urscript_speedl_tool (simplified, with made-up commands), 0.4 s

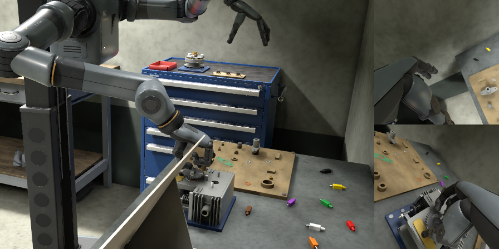R 40 431 935, 5 100 3, 99 -6 15, 4, tips 17 32 107, 25 60 109, 6 44 74, -13 41 65. L 212 160 1391, 0 100 0, -100 0 9, 96, tips 17 13 122, 29 -106 123, 6 -107 125, -18 -107 121. Base. Camera 522, 1 32 95, 100 -4 0

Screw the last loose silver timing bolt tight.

right: speedl(in_tool([0.000, 0.000, 0.000, 0.01, 0.03, -0.20]), a=5)
right: rq_move(246)
right: set_thumb([0.000, 0.000, 0.000])
right: set_index([0.000, 0.000, 0.000])
right: set_middle([0.000, 0.000, 0.000])
right: set_ring([0.000, -0.002, 0.003])
left: speedl(in_tool([0.000, 0.000, 0.000, 0.00, 0.00, 0.00]), a=5)
left: rq_move(0)
left: set_thumb([0.000, 0.000, 0.000])
left: set_index([0.000, 0.000, 0.000])
left: set_middle([0.000, 0.000, 0.000])
left: set_ring([0.000, 0.000, 0.000])
set_base([0.000, 0.000, 0.000])
